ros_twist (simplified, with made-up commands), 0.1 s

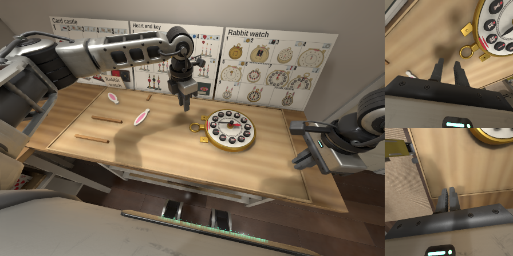R 300 -260 90, 0 0 -100, 100 8 0, 6. L 465 107 100, 1 0 -100, -75 -67 0, 26. Base. Head 10 53. Camera 113 13 440, 59 10 -80, 17 -98 0

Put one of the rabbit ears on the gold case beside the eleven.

right_twist: {linear: {x: 0.000, y: 0.000, z: 0.000}, angular: {x: 0.00, y: 0.00, z: 0.00}}
right_gripper: {position: 0.008}
left_twist: {linear: {x: 0.027, y: 0.261, z: -0.030}, angular: {x: -0.06, y: 0.05, z: 0.89}}
left_gripper: {position: 0.026}
cmd_vel: {linear: {x: 0.000, y: 0.000}, angular: {z: 0.00}}
head: {pan: 0.00, tilt: 0.00}
